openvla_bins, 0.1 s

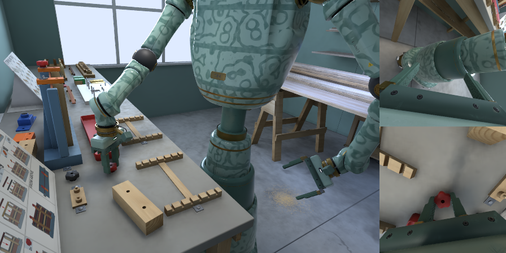R -261 131 778, -4 92 39, -32 36 -88, 36. L 388 207 879, -77 45 45, -21 -85 49, 110. Base. Camera 1258, 4 -92 -39

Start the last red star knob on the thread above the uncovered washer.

128 125 127 128 128 128 1 128 128 128 128 128 128 255 128 128 128
